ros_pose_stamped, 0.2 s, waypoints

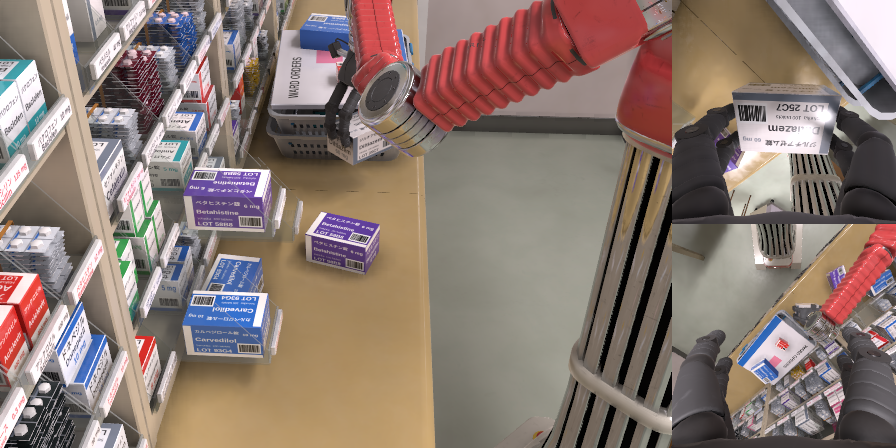R 516 51 556, 0 0 -100, 0 100 0, 126, tips 18 -74 147, 18 74 147, -18 74 147, -18 -74 147. L 558 160 132, 0 3 -100, -2 -100 -3, 99, tips 18 59 148, 18 -56 147, -18 -56 147, -18 58 147. Camera -354 1009 806, 62 -53 -58, -66 -76 -1
right_pose: {position: {x: 0.5158, y: 0.0506, z: 0.5563}, orientation: {x: 0.000, y: -1.000, z: 0.000, w: 0.001}}
right_gripper: {position: 0.1261}
right_thumb: {thumb_x: 0.0184, thumb_y: -0.0738, thumb_z: 0.1467}
right_index: {index_x: 0.0184, index_y: 0.0736, index_z: 0.1467}
right_middle: {middle_x: -0.0184, middle_y: 0.0736, middle_z: 0.1467}
right_ring: {ring_x: -0.0184, ring_y: -0.0737, ring_z: 0.1467}
left_pose: {position: {x: 0.5584, y: 0.1604, z: 0.1323}, orientation: {x: -1.000, y: 0.009, z: 0.000, w: 0.014}}
left_gripper: {position: 0.0993}
left_thumb: {thumb_x: 0.0184, thumb_y: 0.0594, thumb_z: 0.1479}
left_index: {index_x: 0.0184, index_y: -0.0559, index_z: 0.1475}
left_middle: {middle_x: -0.0184, middle_y: -0.0560, middle_z: 0.1474}
left_ring: {ring_x: -0.0184, ring_y: 0.0585, ring_z: 0.1469}

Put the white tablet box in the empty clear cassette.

right_pose: {position: {x: 0.5157, y: 0.0504, z: 0.5768}, orientation: {x: 0.000, y: -1.000, z: 0.000, w: 0.000}}
left_pose: {position: {x: 0.5580, y: 0.1602, z: 0.1537}, orientation: {x: -1.000, y: 0.009, z: 0.000, w: 0.015}}
left_gripper: {position: 0.0847}
left_thumb: {thumb_x: 0.0184, thumb_y: 0.0540, thumb_z: 0.1486}
left_index: {index_x: 0.0184, index_y: -0.0439, index_z: 0.1480}
left_middle: {middle_x: -0.0184, middle_y: -0.0440, middle_z: 0.1486}
left_ring: {ring_x: -0.0184, ring_y: 0.0431, ring_z: 0.1478}
